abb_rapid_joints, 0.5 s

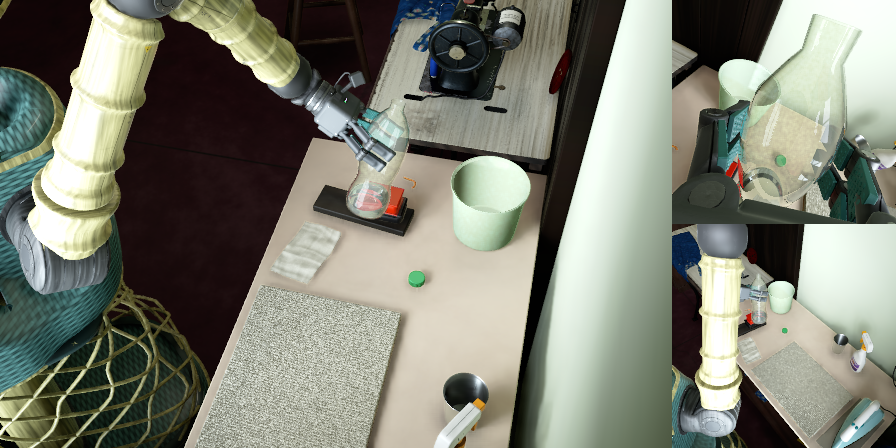R joints 157 6 15 127 84 61 -55, 679 -299 262, 48 -70 -52, -71 -67 24, 78. Torso joints 478. Camera 21 -1206 1351, 33 56 -76, 84 -54 -4
MoveAbsJ [157.1,6.3,14.9,127.3,83.8,61.3,-55.0], vmax, fine, tool0;
g_MoveTo 77.7;
Set_torso [478.4];

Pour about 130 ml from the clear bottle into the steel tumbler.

MoveAbsJ [155.4,10.2,6.9,126.7,96.4,67.2,-66.4], vmax, fine, tool0;
g_MoveTo 74.2;
